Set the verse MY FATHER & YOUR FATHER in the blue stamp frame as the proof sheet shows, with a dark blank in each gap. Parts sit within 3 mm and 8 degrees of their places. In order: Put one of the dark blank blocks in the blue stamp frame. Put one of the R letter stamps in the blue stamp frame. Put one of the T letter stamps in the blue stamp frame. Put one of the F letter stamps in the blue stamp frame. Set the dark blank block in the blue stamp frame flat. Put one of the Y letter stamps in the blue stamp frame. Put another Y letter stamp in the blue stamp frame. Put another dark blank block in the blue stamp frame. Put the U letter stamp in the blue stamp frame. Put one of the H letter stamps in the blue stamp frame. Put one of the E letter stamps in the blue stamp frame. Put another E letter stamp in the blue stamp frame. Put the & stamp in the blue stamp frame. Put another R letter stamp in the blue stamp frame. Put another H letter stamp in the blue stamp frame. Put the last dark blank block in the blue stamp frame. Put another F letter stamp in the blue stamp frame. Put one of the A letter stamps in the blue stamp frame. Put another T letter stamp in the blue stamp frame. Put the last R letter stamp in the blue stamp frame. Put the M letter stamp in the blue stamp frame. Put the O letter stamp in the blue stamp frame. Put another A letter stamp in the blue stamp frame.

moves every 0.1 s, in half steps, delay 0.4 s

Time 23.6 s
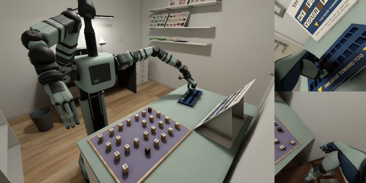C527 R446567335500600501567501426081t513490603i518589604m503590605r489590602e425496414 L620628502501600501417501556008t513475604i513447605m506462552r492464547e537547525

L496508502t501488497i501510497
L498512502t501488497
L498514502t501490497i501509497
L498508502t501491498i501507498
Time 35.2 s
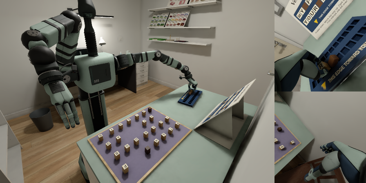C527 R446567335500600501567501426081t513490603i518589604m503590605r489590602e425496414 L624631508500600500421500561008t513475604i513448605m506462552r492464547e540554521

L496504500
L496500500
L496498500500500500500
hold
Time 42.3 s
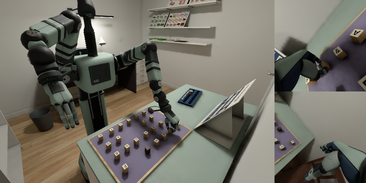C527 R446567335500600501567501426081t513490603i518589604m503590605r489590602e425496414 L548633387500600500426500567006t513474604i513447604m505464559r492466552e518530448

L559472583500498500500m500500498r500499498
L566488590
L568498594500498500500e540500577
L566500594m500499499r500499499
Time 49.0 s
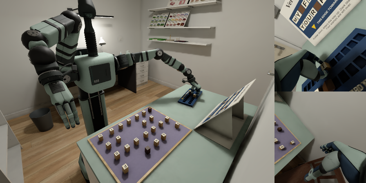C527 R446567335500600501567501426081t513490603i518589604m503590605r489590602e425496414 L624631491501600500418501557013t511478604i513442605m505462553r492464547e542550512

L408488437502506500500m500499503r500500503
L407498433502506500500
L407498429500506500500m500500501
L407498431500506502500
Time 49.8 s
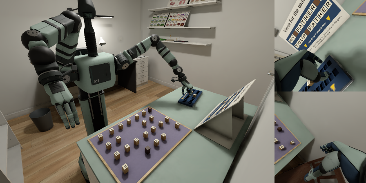C527 R446567335500600501567501426081t513490603i518589604m503590605r489590602e425496414 L595621468501600500421501561020t512483604i513438605m505463562r492466555e532525512

L407498431500506502500
L407498431500506500500
L405498431500506500500
L407498431500506500500
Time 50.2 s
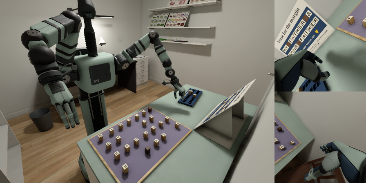C527 R446567335500600501567501426081t513490603i518589604m503590605r489590602e425496414 L578621456501600500424501565019t512483604i513438605m505464562r492466555e530518507

L407498429500506500500
L409498431498506500500
L407498431498506502500
L407498431500506502500
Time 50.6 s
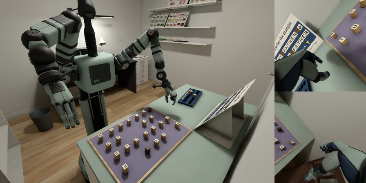C527 R446567335500600501567501426081t513490603i518589604m503590605r489590602e425496414 L556621439501600500427500568019t512483604i513438605m505464562r492466555e527514495

L407498431500506500500
L409498433500506500500
L415498436500506500500
L428498446
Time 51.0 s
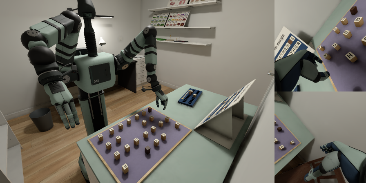C527 R446567335500600501567501426081t513490603i518589604m503590605r489590602e425496414 L537621424500600500430500571019t512483604i513438605m505464562r492466555e521511477

L444500459498504500500
L462500476
L481500488e493506489
L492500495
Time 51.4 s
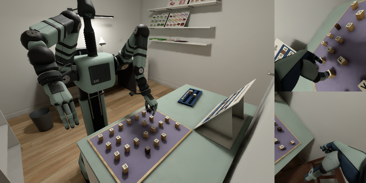C527 R446567335500600501567501426081t513490603i518589604m503590605r489590602e425496414 L518621410500600501433500574019t512483604i513438605m505464562r492466555e508509458

hold
hold
hold
hold
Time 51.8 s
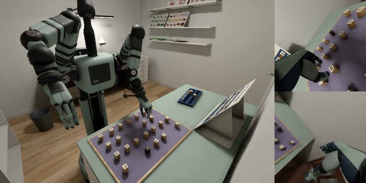C527 R446567335500600501567501426081t513490603i518589604m503590605r489590602e425496414 L511622405500600500434500575019t512483604i513438605m505464562r492466555e501510452

hold
L502500504
hold
L502500504
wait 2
L496514500500502500500
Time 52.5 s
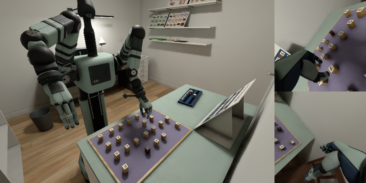C527 R446567335500600501567501426081t513490603i518589604m503590605r489590602e425496414 L512622405500600500434500575019t512483604i513438605m505464562r492466555e501510452

L494528497t500499500
L494540497t500498500i500501500
L494544499t501494499i501506499m500500499r500500499
L496540500500502500500t500499500i500502500m500500501r500500501
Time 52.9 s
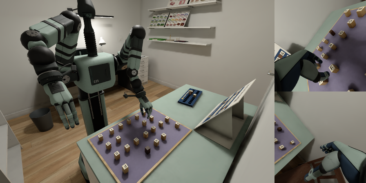C527 R446567335500600501567501426081t513490603i518589604m503590605r489590602e425496414 L512622406500600500434500575019t512483604i513438605m505464562r492466555e502510452

L498528502m500500501r500500501
L500516504t500495500i500504500m500500499r500500499
L500506502t500499501i500501501m500499500r500501500
Lt500497501i500503501m500499500r500501500
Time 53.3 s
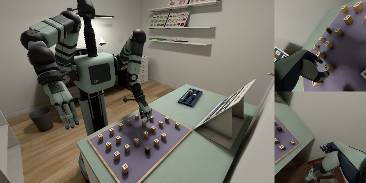C527 R446567335500600501567501426081t513490603i518589604m503590605r489590602e425496414 L511630405500600500435500576016t513481604i513440605m505464562r492466555e502516446

Lt500497500i500503500m500500501r500500501
Lt500495500i500506500
Lt500495499i500506499m500500499r500499500
L500498502t501489497i502512497m500500497r500500498
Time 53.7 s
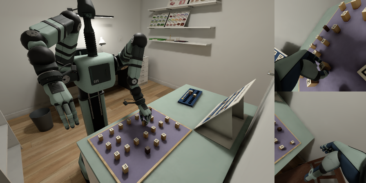C527 R446567335500600501567501426081t513490603i518589604m503590605r489590602e425496414 L511634405500600500435500576012t513478604i513443605m505464562r492466555e503520444

L500488502t502484494i503516494
L500476504t501485495i502515494m500500497r500500497
L505458507t501484495i502517494m500500497
L517444514500498500500t501483495r500500498
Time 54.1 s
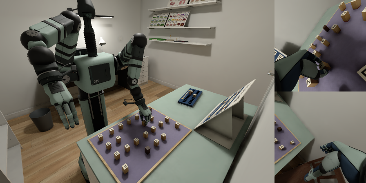C527 R446567335500600501567501426081t513490603i518589604m503590605r489590602e425496414 L511634405500600500436500576008t513475605i513446606m505463562r492466556e503520444

L541444533m500500497r500500498
L563456549500496500500
L582474562t502484495i502516494m500500498r500500498
L589490566500496500500t502486496i502515495m500500498r500500498
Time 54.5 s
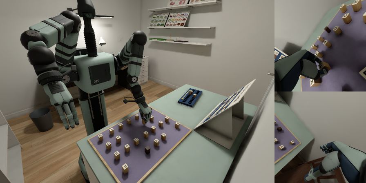C527 R446567335500600501567501426081t513490603i518589604m503590605r489590602e425496414 L511629405500600500436500576007t513474604i513447605m506463558r492466553e503516447

L593496571500496500500t502487496i502514495m500500498r500500498
L591498571500496500500t502488496i502513496r500499498
L590500573500496500500i501512496m500499498
L589500570500496500500m500499499e542520595
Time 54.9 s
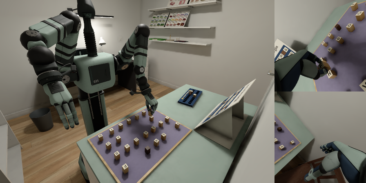C527 R446567335500600501567501426081t513490603i518589604m503590605r489590602e425496414 L523620414500600500434500575006t512474604i513447605m506463555r492466550e510509463

L588498572502496500500r500499499e532522590
L586498574502496500500t501486496i502514496
L584498574500496500500t502485495i503514495
L582500574500496500500
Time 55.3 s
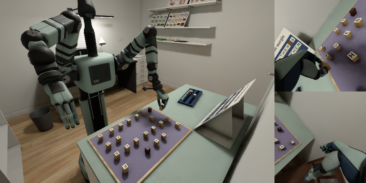C527 R446567335500600501567501426081t513490603i518589604m503590605r489590602e425496414 L543620428500600500432500573007t513474604i513447605m506463553r492465548e523511483

L584500578500494500500t501486496i502514495
L582498578
L580498577500496498500t502485495i502515495
L578498579500496498500
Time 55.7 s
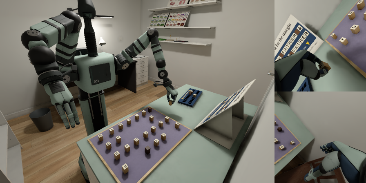C527 R446567335500600501567501426081t513490603i518589604m503590605r489590602e425496414 L562620444500600500430500571007t513474604i513447605m506462553r492464547e528515501

L577498581500494500500
L577498581
L577498583500496500500e513538528
L575498583500496498500e515542526
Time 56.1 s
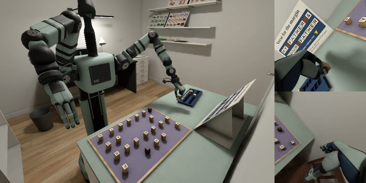C527 R446567335500600501567501426081t513490603i518589604m503590605r489590602e425496414 L580620460500600500427500569007t513474604i513447605m506462553r492464547e529519512

L573500583500494498500e518546520
L570502578
L557506567500496500500
L544512553
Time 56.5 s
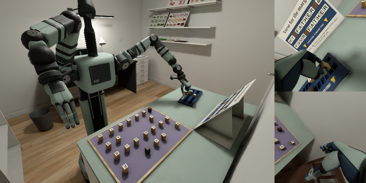C527 R446567335500600501567501426081t513490603i518589604m503590605r489590602e425496414 L598620477500600500425500567007t513474604i514447605m506462553r492464547e531526518

L525526531t502486496i501514495
L509538513500498498500
L500532502
L498518500
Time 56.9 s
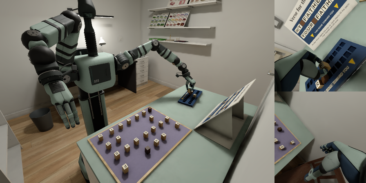C527 R446567335500600501567501426081t513490603i518589604m503590605r489590602e425496414 L613621494500600500423500564007t513474604i514447605m506462553r492464547e535536522

L498510502
hold
hold
hold
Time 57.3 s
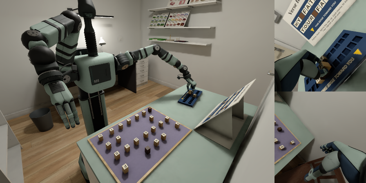C527 R446567335500600501567501426081t513490603i518589604m503590605r489590602e425496414 L616628498500600500423500564007t514474604i514447605m506462553r492464547e537543522

hold
hold
hold
L496490502
L496480502
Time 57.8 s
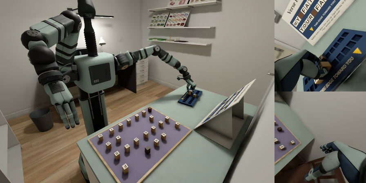C527 R446567335500600501567501426081t513490603i518589604m503590605r489590602e425496414 L616629498500600500423500563007t514474604i514447605m506462553r492464547e538544522

L489472505504500496500
L479470512509500493500
L466474518513500487500
L457484525516498486500
L454492529518498484500
L454498531520498482500e484454484
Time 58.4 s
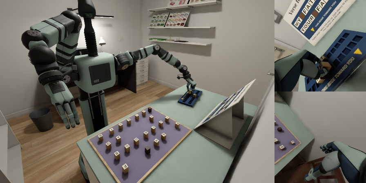C527 R446567335500600501567501426081t513490603i518589604m503590605r489590602e425496414 L616626499501600501422500563007t514474604i513447605m506462553r492464547e536541522

L454504529520498482500e489460471
L454510529520498484500e496468465
L459518528518498486500t500486496e504484466
L465528524513498487500e512500469
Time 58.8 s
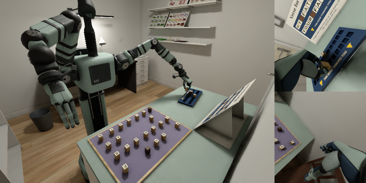C527 R446567335500600501567501426081t513490603i518589604m503590605r489590602e425496414 L609623504511599512422501562007t514474604i513447605m506462553r492464547e531530524

L478540516509500493500e518520484
L491542505502500496500
L498532500t501487496i502513496
L496518500i501512496
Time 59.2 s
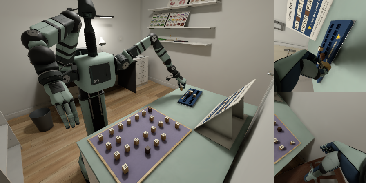C527 R446567335500600501567501426081t513490603i518589604m503590605r489590602e425496414 L601624510521595524421502562007t514474604i513447605m506462553r492464547e530523517

L496506500
hold
hold
hold
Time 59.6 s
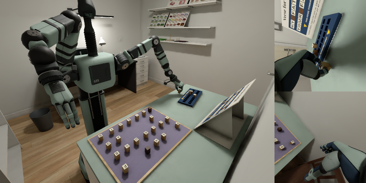C527 R446567335500600501567501426081t513490603i518589604m503590605r489590602e425496414 L598633513526592529421503561007t513474605i514447605m506462553r492464547e533528516

hold
hold
L496496498
hold
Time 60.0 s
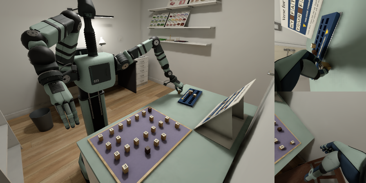C527 R446567335500600501567501426081t513490603i518589604m503590605r489590602e425496414 L598634512526592529421503561007t513474605i513447605m506462553r492464547e534529516

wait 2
Lt500488496
L498502500
L498506500
L496506500t500486496i502513496
L496506500t501485495i502514495
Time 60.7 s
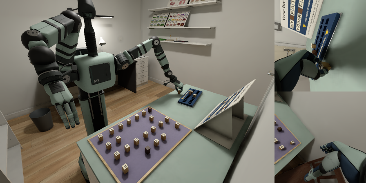C527 R446567335500600501567501426081t513490603i518589604m503590605r489590602e425496414 L598634512526592529421503561007t513474605i513447605m506462553r492464547e533528516

L496506500
L496496500
hold
L498498500
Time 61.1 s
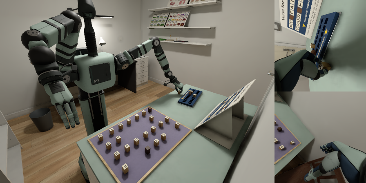C527 R446567335500600501567501426081t513490603i518589604m503590605r489590602e425496414 L598635512526592529421503561007t512474604i513447605m506462553r492464547e534529516

hold
hold
hold
Lt502488496i502512496
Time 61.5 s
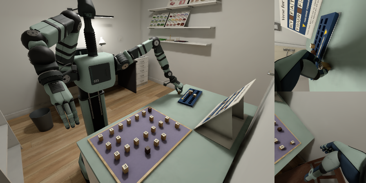C527 R446567335500600501567501426081t513490603i518589604m503590605r489590602e425496414 L597635512526592529421503561007t512474604i513447605m506462553r492464547e534529516

Lt501495499i501505499
Lt500501500i500499500
hold
Li500499500
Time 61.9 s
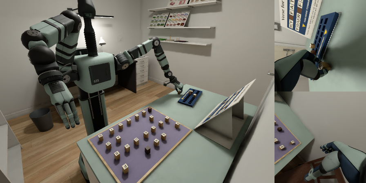C527 R446567335500600501567501426081t513490603i518589604m503590605r489590602e425496414 L597636512526592529421503561007t512474604i513447605m506462553r492464547e534529516

Lt500501500
Lt500502500i500498500
Lt500507500i500494500m500500502r500501502
Lt501507500i500493500m500501506r500501504
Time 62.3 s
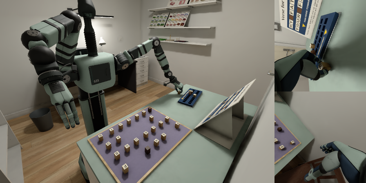C527 R446567335500600501567501426081t513490603i518589604m503590605r489590602e425496414 L598636512526592529421503561010t512476604i513445605m506462553r492464547e534529516

Lt501505500i500495500m500502506r500501504
Lm500501506r500501505
Lm500500504r500501504
Lr500500503
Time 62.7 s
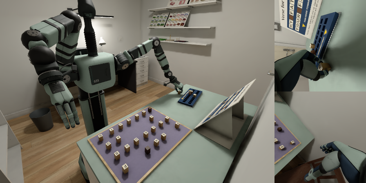C527 R446567335500600501567501426081t513490603i518589604m503590605r489590602e425496414 L598636512526592529421503561014t512479604i513443605m506462553r492465547e534529516

Lr500500502
hold
Lm500500501
hold
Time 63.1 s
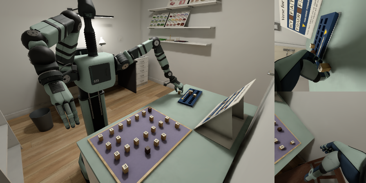C527 R446567335500600501567501426081t513490603i518589604m503590605r489590602e425496414 L598636512526592529421503561020t512483604i513438605m506464561r492466553e534529516

hold
hold
hold
L498498502
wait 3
L498490500495500506500
L498480502489500511500
L500472502485500512500
L500470504482502514500
L500470502480502518500
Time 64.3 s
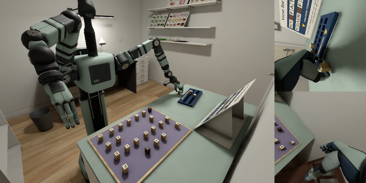C527 R446567335500600501567501426081t513490603i518589604m503590605r489590602e425496414 L598636512526592529421503561021t512484604i513438605m506463562r492466555e534529516

L500470504480500518500e495496509
L500470504480500518500e498500504
L500470502482500516500e497502508
L498476500484500514500e499506510
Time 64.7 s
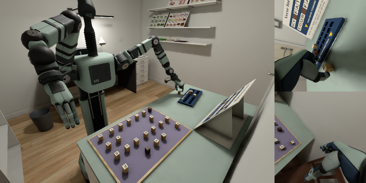C527 R446567335500600501567501426081t513490603i518589604m503590605r489590602e425496414 L598631512517597519421502561021t512484604i513438605m506463562r492466555e532527518

L496484500489500509500e501506506
L496492502493500505500e504506500
Le502504500
hold
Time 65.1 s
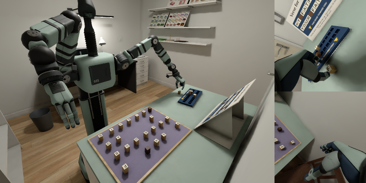C527 R446567335500600501567501426081t513490603i518589604m503590605r489590602e425496414 L598625512505600506421500561021t512484604i513438605m506463562r492466555e531527520

hold
hold
hold
hold
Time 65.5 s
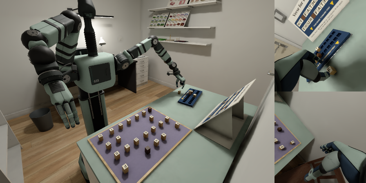C527 R446567335500600501567501426081t513490603i518589604m503590605r489590602e425496414 L597623512500600500421500562021t512484604i513438605m506463562r492466555e531527521

L502512502500504500500
L504526504t500498500i500502500
L503540506500504500500t500496499i500504499
L504544504500504498500t500499500i500501500
L500540504i500501500
L498526502t500496500i500505500m500500499r500500499
